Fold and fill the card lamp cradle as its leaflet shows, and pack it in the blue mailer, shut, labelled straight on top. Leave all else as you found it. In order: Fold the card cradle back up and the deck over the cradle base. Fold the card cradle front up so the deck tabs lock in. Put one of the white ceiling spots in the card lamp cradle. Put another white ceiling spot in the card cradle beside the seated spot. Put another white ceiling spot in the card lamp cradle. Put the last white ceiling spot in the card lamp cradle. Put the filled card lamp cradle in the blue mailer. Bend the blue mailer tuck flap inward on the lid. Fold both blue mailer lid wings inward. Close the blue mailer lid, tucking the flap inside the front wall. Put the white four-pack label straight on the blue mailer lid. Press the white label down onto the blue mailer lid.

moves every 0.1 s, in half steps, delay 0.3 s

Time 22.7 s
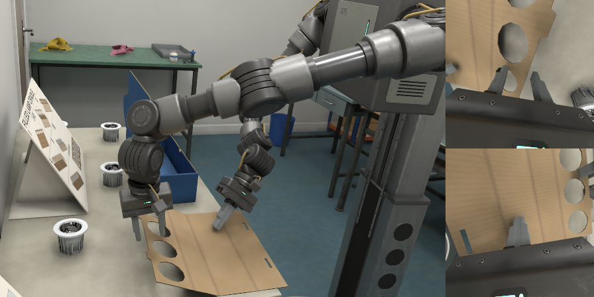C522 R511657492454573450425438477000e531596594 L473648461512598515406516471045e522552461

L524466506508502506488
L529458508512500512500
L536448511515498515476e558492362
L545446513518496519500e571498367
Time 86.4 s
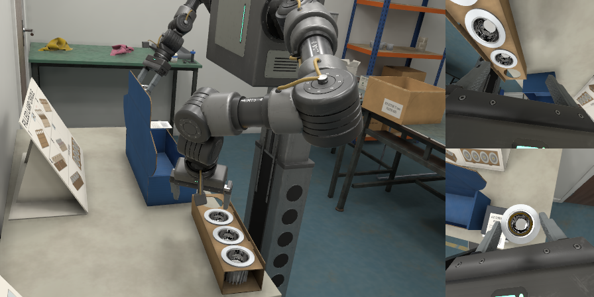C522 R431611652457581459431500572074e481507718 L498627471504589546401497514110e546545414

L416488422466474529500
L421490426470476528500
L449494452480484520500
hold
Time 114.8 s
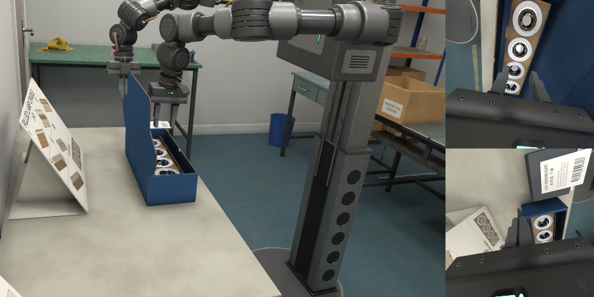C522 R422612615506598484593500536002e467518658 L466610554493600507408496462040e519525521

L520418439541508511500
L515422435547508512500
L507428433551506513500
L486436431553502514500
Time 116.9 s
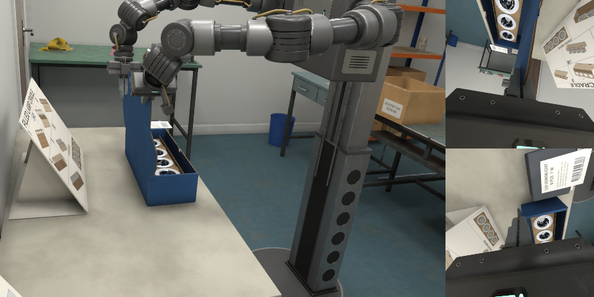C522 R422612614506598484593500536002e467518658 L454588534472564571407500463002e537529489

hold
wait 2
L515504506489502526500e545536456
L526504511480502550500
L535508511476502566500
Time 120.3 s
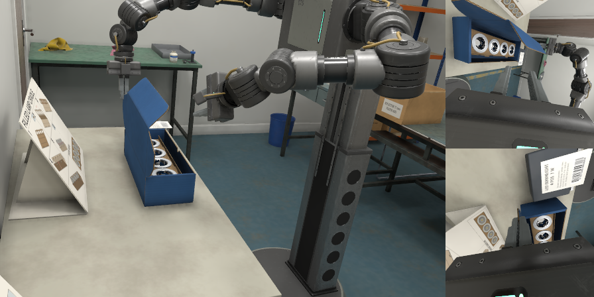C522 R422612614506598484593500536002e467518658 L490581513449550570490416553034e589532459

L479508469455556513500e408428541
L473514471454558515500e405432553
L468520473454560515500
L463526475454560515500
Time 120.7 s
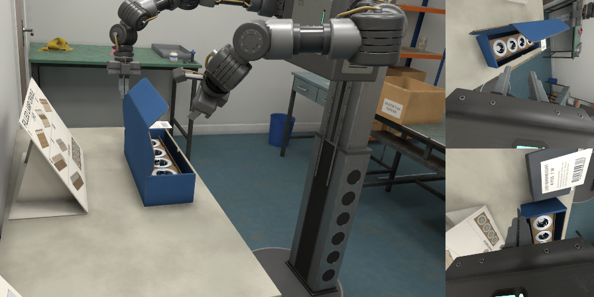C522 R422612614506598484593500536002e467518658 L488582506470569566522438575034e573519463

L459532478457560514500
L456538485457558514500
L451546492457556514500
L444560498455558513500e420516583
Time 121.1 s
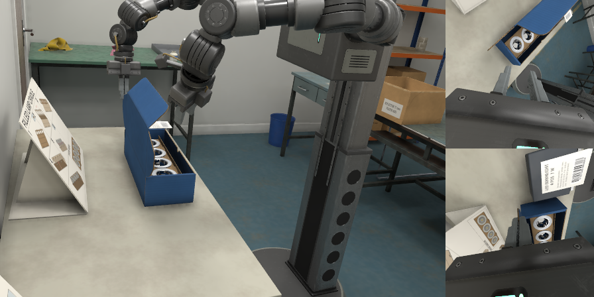C522 R422612614506598484593500536002e467518658 L482586500486585551558466574034e555508474

L445568502456556511500e425540581
L461550505471538507500
hold
hold
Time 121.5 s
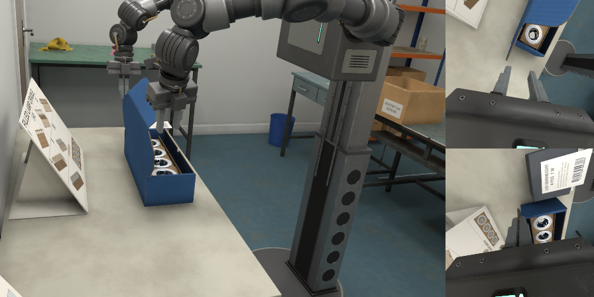C522 R422612614506598484593500536002e467518658 L473595497493596527586492551034e538506489

hold
hold
L492522503
L486546503
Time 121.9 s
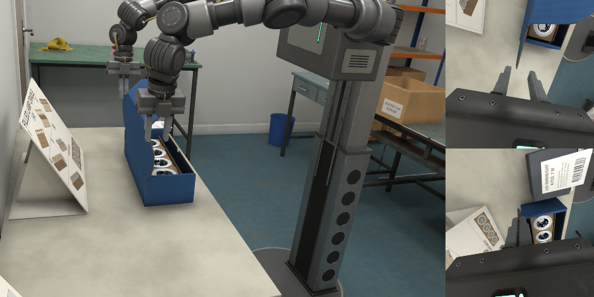C522 R421612614506598484593500536002e467518658 L468601498494599516593500536034e532510497

L487558505
L493552506
L498532506
L501512503499500502500
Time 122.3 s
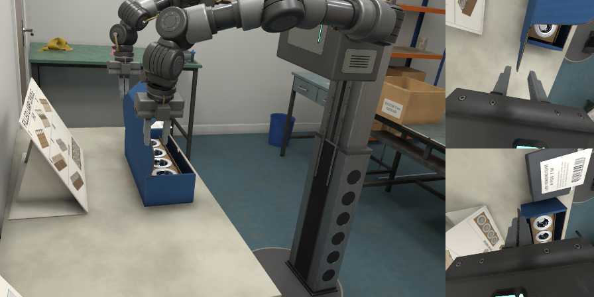C522 R422612614506598484593500536002e467518658 L466605498494599516593500536034e530514498

L500500500
L500498500500500500466
L500500500500500500500
hold
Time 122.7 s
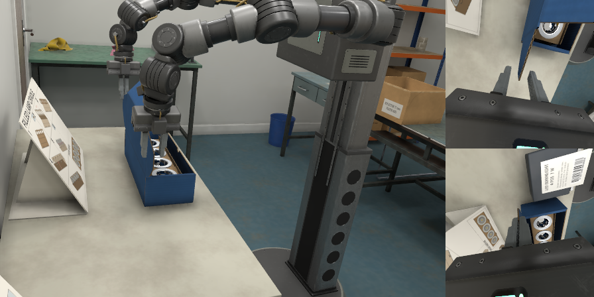C522 R422612614506598484593500537002e467518658 L465612499494599516593500536034e529519500

hold
hold
L500498500
hold
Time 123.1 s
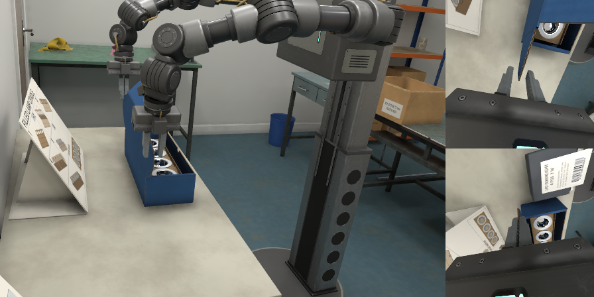C522 R422612614506598484593500537002e467518658 L465612499494599516593500536019e529519500

hold
hold
R513500501500524500500 L514500508500476500500
R525500502500548500500 L526498516500452500500
R532500501500560500500 L533498523502440501500
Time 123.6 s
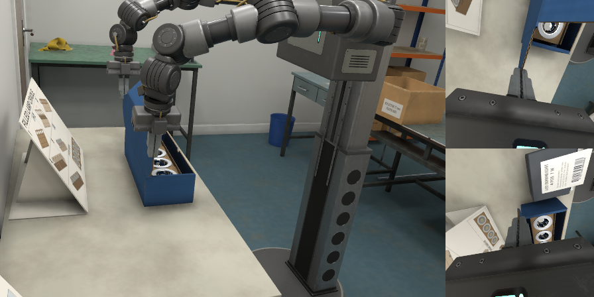C522 R422612614506598484593500536002e467518658 L465612499494599516593500536002e529519500

R533500499500562500500 L530498526502440501500
R535500495498562499500 L525500528502438501500
R536500492498562499500 L521500533502438501500
R536500487498562499500 L520500535502440501500
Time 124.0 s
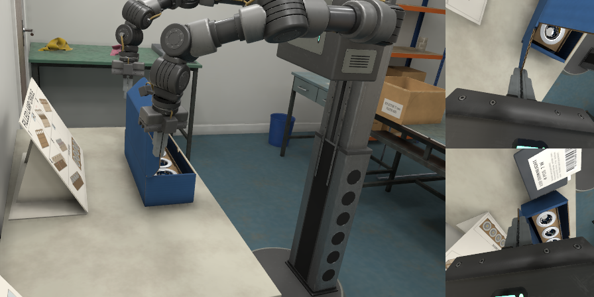C522 R425612615502599483599500511002e466518665 L470612501490599513581501559002e534518492

R537500485498562499500 L518500538502440501500
R537500481500562500500 L514500539502440501500
R534500478500562500500 L511500540502438501500
R531500474500560500500 L507498540502440501500
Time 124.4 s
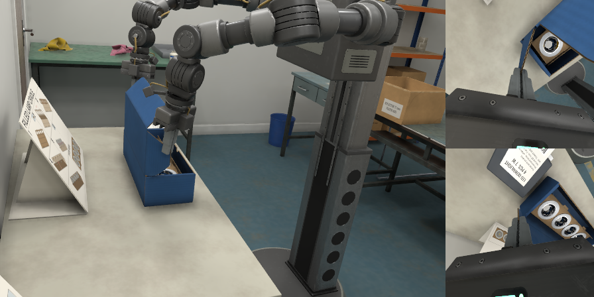C522 R432612614494599484595500469002e466520673 L474612507485599507548501588002e539520486

R527500473498560499500 L502500540502440501500
R526500470498560499500e500508465 L498498540502440501500
R524502471499558502500e502504461 L497500538502442501500e473508532
R524504475497552507500 L499504537499448506500e480508526
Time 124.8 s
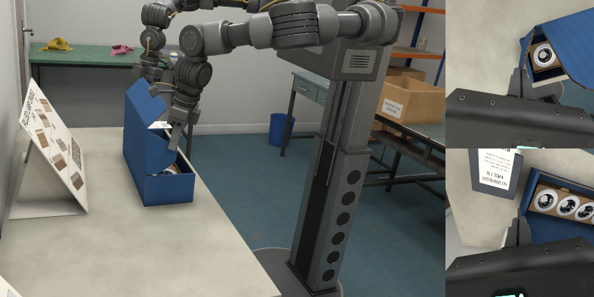C522 R439612610488598488573501432002e466522672 L477612514482598500507501600002e539522487

R524510480492542514500 L506510531495458515500e493514510
R526520491487528525500 L515520526493472525500e508526492
R530528500486516533500 L524526521489484535500e515534485
R528532506484506537500 L526532516488494538500e518536484
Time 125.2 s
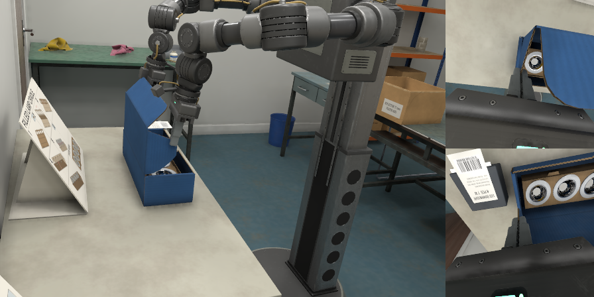C522 R444613604482598493540501408002e466524665 L476613522482598493467500595002e534524492

R527536508483502539500 L526536511486498537500
R524540510485498539500 L525538509485502539500
R522542510488496538500 L523542508483504539500
R518542510488494538500 L520542504482508536500
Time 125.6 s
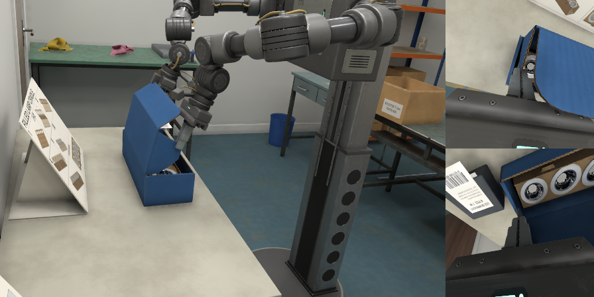C522 R449617604461591487527498404002e467530668 L480617526462591483454498589002e536530491

R516540509491492535500 L516540503484508532514
R509526508497494523500 L513526501489506519500
L507512499
hold
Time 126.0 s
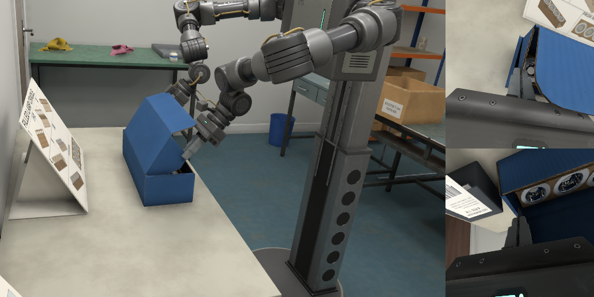C522 R453625606437574477529495405002e469542672 L484625527438574474457496590002e540542490

R500504500500500500500 L498502499500500500500
hold
L500500500
hold
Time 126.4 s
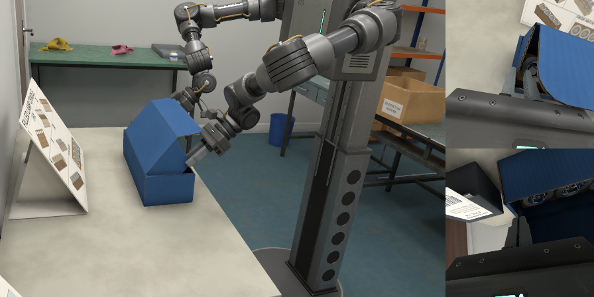C522 R454628607430567474532497405002e469544672 L486628527431567472460497592016e541544489

hold
hold
L518484508
L536468513e526548491
L546452489497508492500e537522470
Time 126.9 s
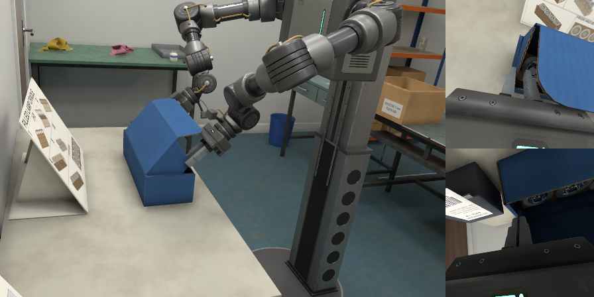C522 R454628607430566474532496405002e469544672 L486628527431567472460497591016e541544489

L544442449492518483500e548462440
L536430426490528474500e563412416
R498502499 L526422431491536470500e572396416
L500412459493546471500
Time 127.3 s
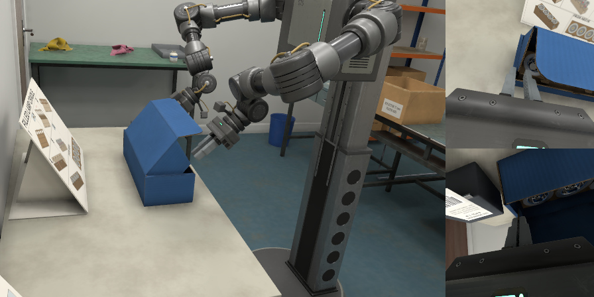C522 R454628607430566474532496405002e469544673 L492621527432569474463499593016e545549486

L474408491495554472500
L449414528498556475500
L433426554498556480500
L429442572500554485500
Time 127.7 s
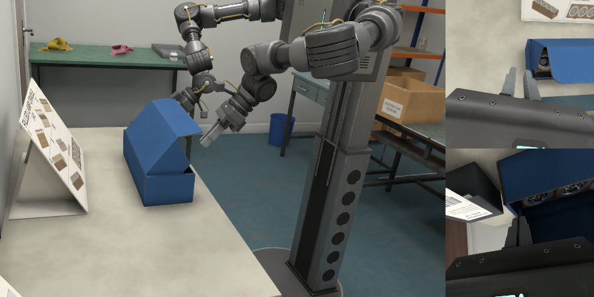C522 R454628607430567474532496405002e469544673 L496606516441580486490510599016e558531471

L429452583502554486540
L433464593503552488540
L437474599505550489540e431476564
L440484603507550490540
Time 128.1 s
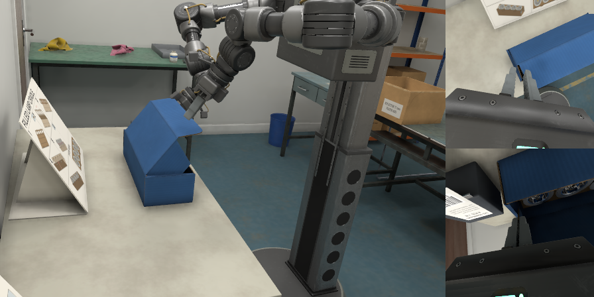C522 R454628607430567474532497405002e469544673 L483591527451587507530510595016e554518473

L445492607506550492535
L450502609508548492500
L456512612508546491500
L461524610510544491500
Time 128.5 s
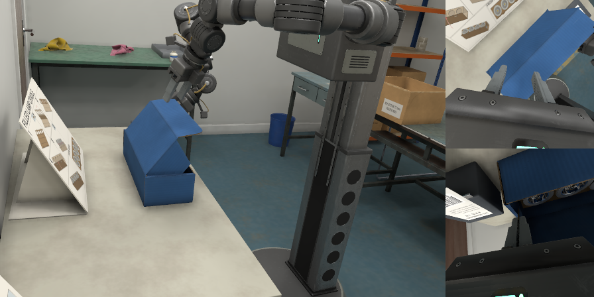C522 R454628607430567474532497405002e469544673 L470587547464590525562503579057e540514486

L467532610512542492500
L471542607514538493500
L474546604516532494500
L483536575512522497500
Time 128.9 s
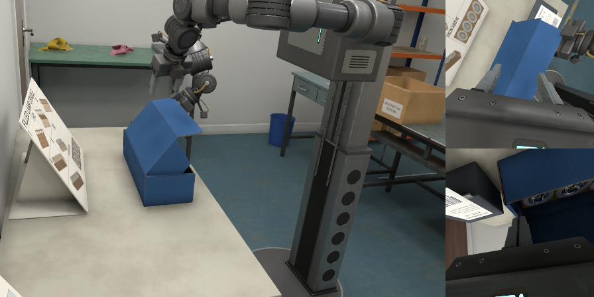C522 R454628607430567474532497405002e469544673 L461590569480590540584494555071e526515504

L491516535507510499500
hold
L500500496
hold
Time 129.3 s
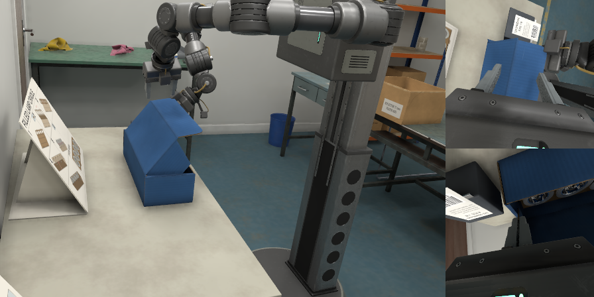C522 R454628607430566474532497405002e469544673 L457597587493586550592486536071e518522525

hold
hold
L498502499
hold
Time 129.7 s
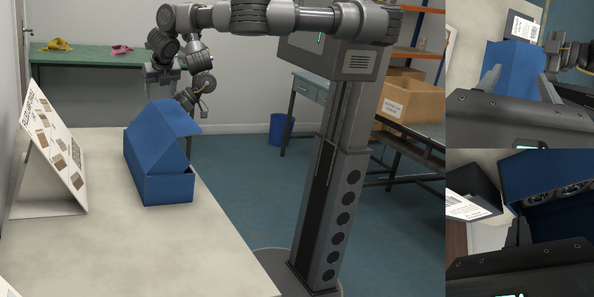C522 R454628607430567474532497405002e469544673 L457597587493586551592486536071e518522526

hold
hold
L504518502500500500492
R500502500500500500514 L509534504500500500489
L513540506
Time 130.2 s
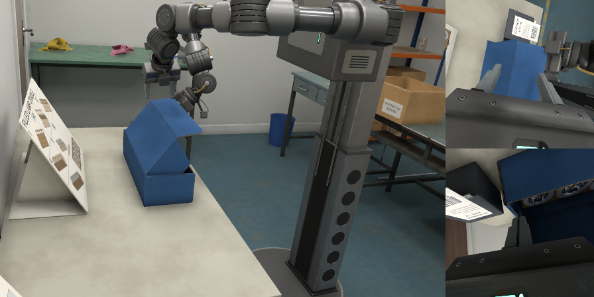C522 R454628607430567474532497405002e469544673 L457598587493586551592486536071e518522526

L511532505
L507518503
R502498501
R515486506
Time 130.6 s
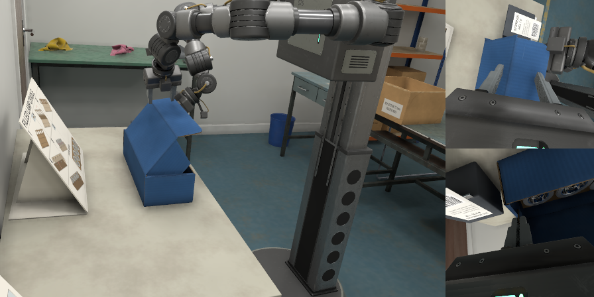C522 R454629607430566474532497405010e469544672 L458603588493586551592486536059e518526525

R528474510501500498500 L500506500
R536468513501500498524
R515474531e514538548
R489488556499500502500e492452560
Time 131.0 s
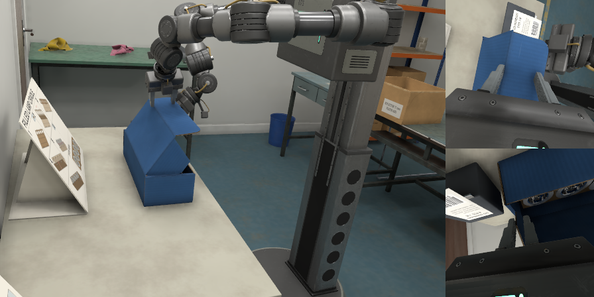C522 R456628607430567474532497405016e470545673 L459605588493586551592487536059e518527525

R472498570502498501540e475388552
R460504557503490497540e474368530
R451506527505480493500e486400522
R447506507505472493500e498442534
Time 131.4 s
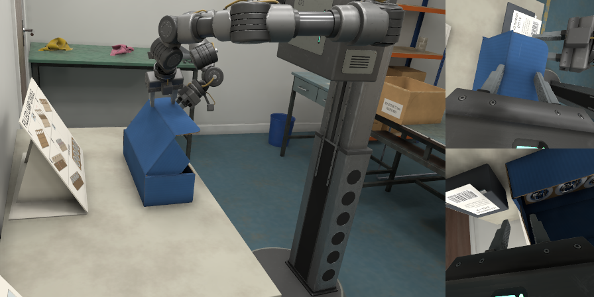C522 R459623613430567474532497405040e472550683 L459605588492586551592487536059e518527525

R450508500506470492500e508480547
R449506502506470492500e512494549
R449510502506472492500e511502544
R449522491504480495500e508522521
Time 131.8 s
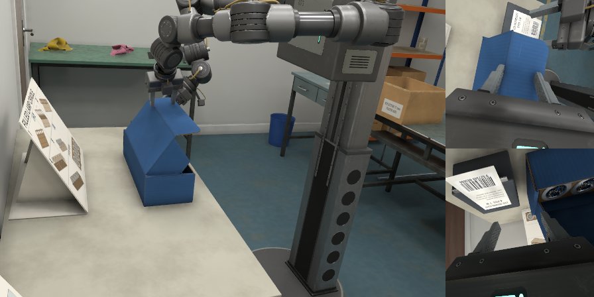C522 R450624621436570469543499410080e468530689 L459605588492586551592487536059e518527525

R454536476e506548501
R468540469e506558487
R480534470e503548477
R492530479
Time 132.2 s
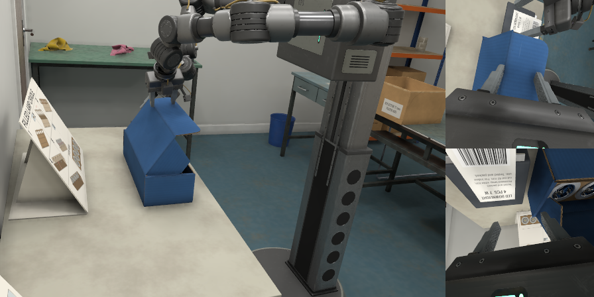C522 R440626620446574461559500419080e470531697 L459605588493586551592487536059e518527525

R498530490
R501522498
hold
hold
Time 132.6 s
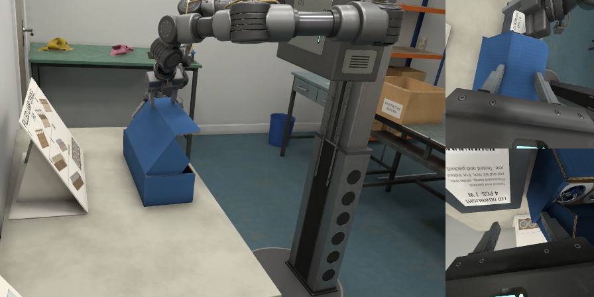C522 R436634615446574460559500420080e471540693 L459605588493586551592487536059e518527525

hold
L489504521
L481504544500502500510
L475508557499502502500
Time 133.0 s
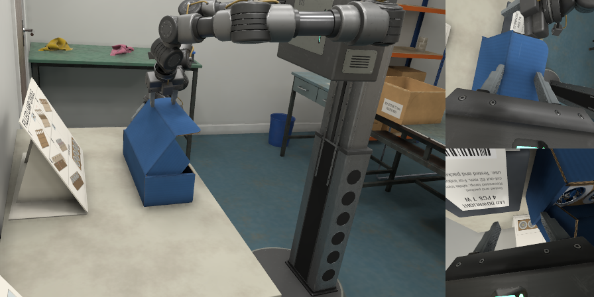C522 R436634614446573459559498419079e471541693 L459605588492586551592487536060e518527525

L477514553498500506510
L483526534493500517500
L487538514490500528497
L489542500487500534500
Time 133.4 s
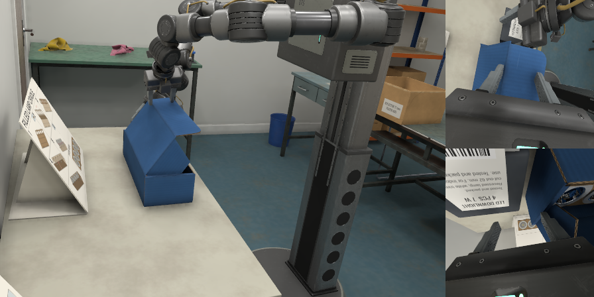C522 R436634614446573459559498419080e471541693 L457605595492586551593487535069e516528533

L489538495487498536491
R499516502 L487534494487498536500
L485534494486500537490
L483532493486500537500
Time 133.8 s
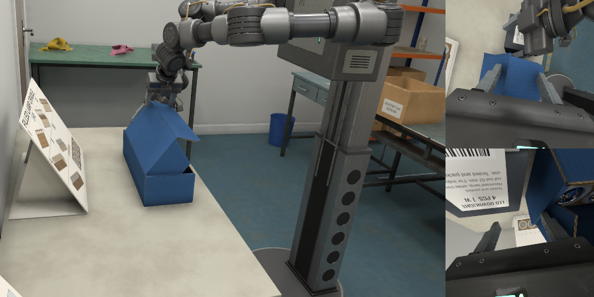C522 R436634614446573459559498419079e471541693 L455611599479587545593504535068e517531533

L483532493486500537500
L482528492487500536500
L486524492486498533500
L489518491490498522500
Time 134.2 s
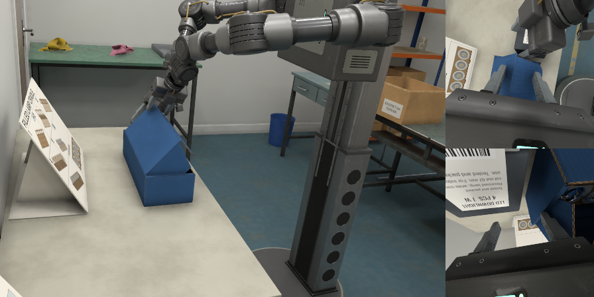C522 R436634614446573459559498419080e471541693 L453616599457582537589531534053e518535528

hold
hold
hold
L499514497498500506500
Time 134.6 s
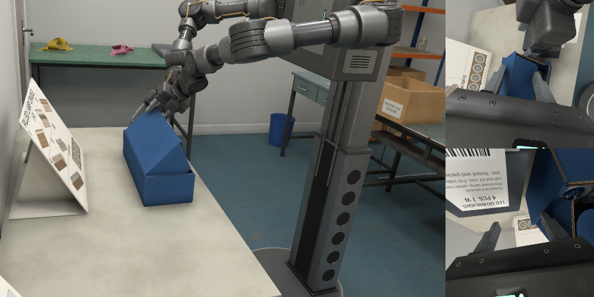C522 R436634614446573459559498419080e471541693 L452620599441574531580551531053e519539527

L505522498496500509503
L509528500495500511500
L509528500494500508491
L511528500495500507490
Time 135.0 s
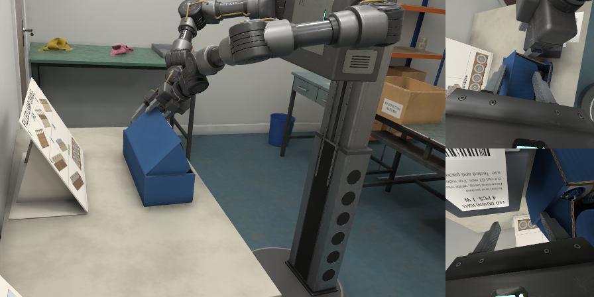C522 R436634614446573458559498419080e471541693 L452620599439573531579553530053e520540527

L513528501498500504490
L518526504500500500492
L520518504
L514512502
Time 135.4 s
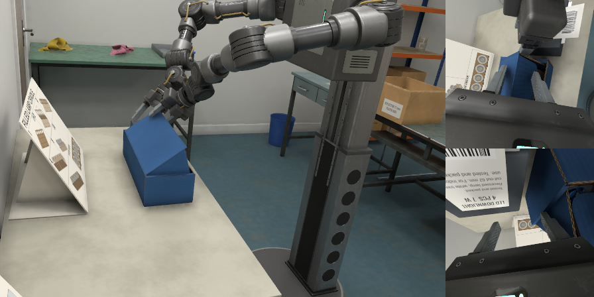C522 R436634614446573458559498419080e471541693 L454624599434570529575560528047e520543527

L506510501500500496540
L506516501502500490540
R498510504 L512522503505500485540
R493486521 L514524504508500482534
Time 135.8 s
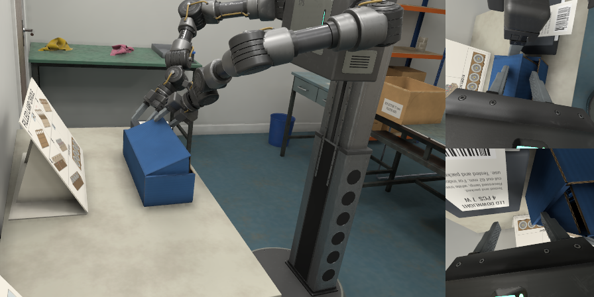C522 R436634614446573458559498419080e471541693 L458627601434569529575560529042e521546527

R489460536503502499460 L515524505509500480500
R497452542485516489460 L514524504507500479500
R513460541464528478460 L512526503506500481500
R531480540452534470468 L508528501504500486500
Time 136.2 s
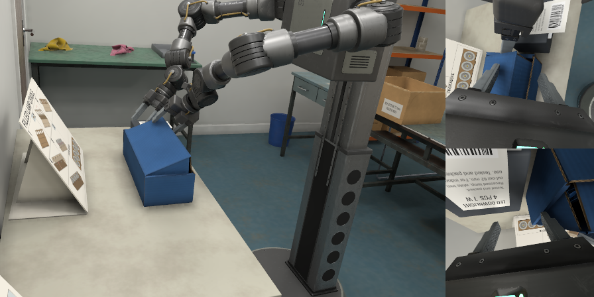C522 R435634615447574459560499420080e471540695 L460631601440574531580552530082e521547528

R539488541450536470500e542514584 L506530501
R549494543450536470500e546518579 L504530500
R556496546450536470500e554524580 L503528499
R564500549450534470500e560526578
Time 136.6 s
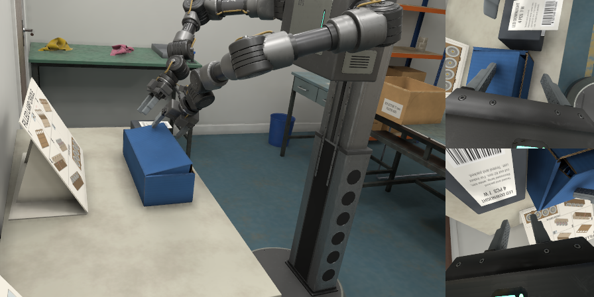C522 R437626624449572453544475414040e476538709 L462635602448578534585542532089e522549528

R565500552450536470500e560524572 L503504499
R563500551448536469500e560522563 L506480501
R560500548449536471500 L512456503
R555502544449536471500 L511440505
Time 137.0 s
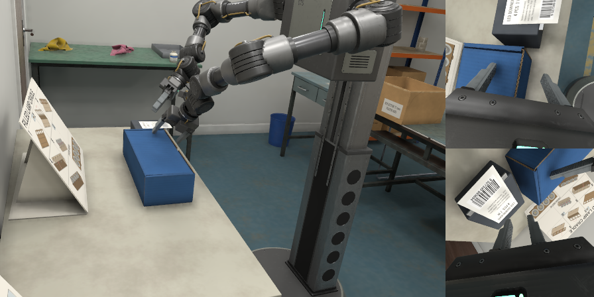C522 R448625633450564442514440421030e486542725 L462639602449579534585541532089e523552530

R549508539450534470500 L513442506
R536518529450534470500 L507462503
R524524521453534473500
R511518509469522482500
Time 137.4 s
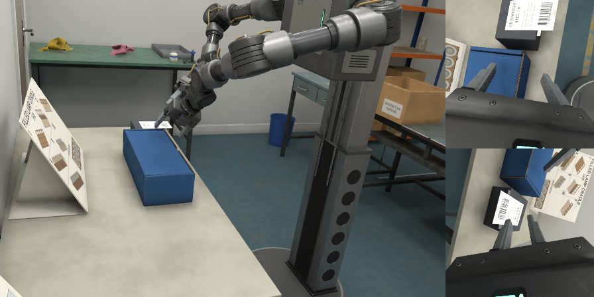C522 R460625643447553434481417448030e498546737 L464632603449579534585541532088e521547527

R504508502
hold
L503500499
hold
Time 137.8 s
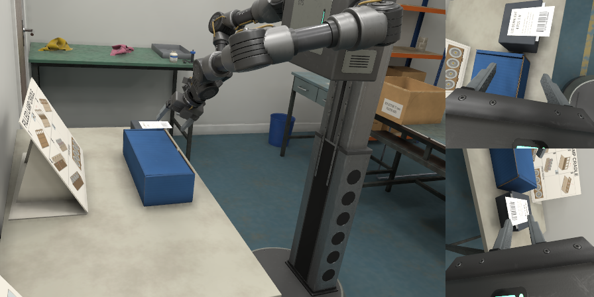C522 R466629648441543431457412482030e503554738 L465628603449579534585541532088e521544526

R499512497498500510500 L496498474504482495460
R494530493490500528500e502568461 L489494430509452489460
R494544489483502543500e510604441 L485490393514430482460
R495546487482502547500 L486490376517424481460
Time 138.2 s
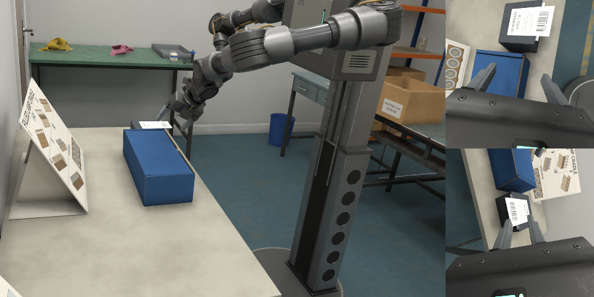C522 R466629648441542431457412483030e503554738 L465628603449579534585541532088e521544526

R492538483484502541500 L488490377514426482467
R485526478488502532500e534582447 L489490380514430482500
R477516473491502525500e530562456 L490490382513434484500
R472510470494502519500e525548463 L492490379512434483500
